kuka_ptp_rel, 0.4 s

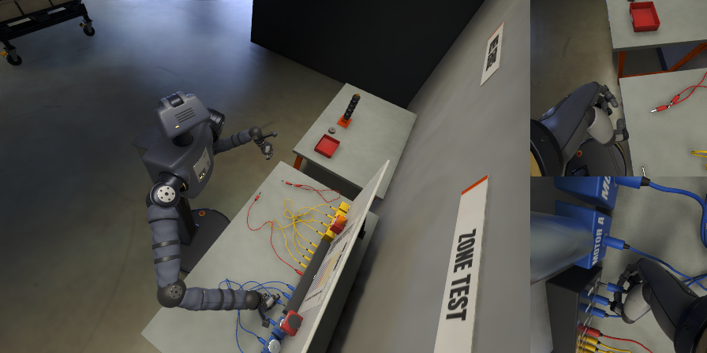R joints 62 59 -93 78 89 -30 144, 621 -349 54, 67 63 -39, -13 -42 -90, 3, tips 18 34 106, 19 58 108, 6 45 63, -10 43 56, -22 41 51. L joints -14 13 28 138 16 -103 86, 364 374 138, 44 -42 -79, -9 -90 43, 14, tips 17 -27 107, 17 -67 108, 6 -44 74, -10 -40 66, -21 -39 59. Torso joints 814. Base. Camera 482 -579 1311, -8 57 -82, 95 29 11

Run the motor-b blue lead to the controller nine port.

R: PTP_REL {A1 0.05, A2 -2.42, A3 1.44, A4 -4.51, A5 2.29, A6 -0.92, A7 -2.56}
R: GRIP(0.0)
L: PTP_REL {A1 0.20, A2 0.06, A3 -0.21, A4 -0.18, A5 -0.16, A6 -0.05, A7 0.06}
L: GRIP(13.7)
SET_base({forward -0.2, left 0.0, turn_left -0.04})
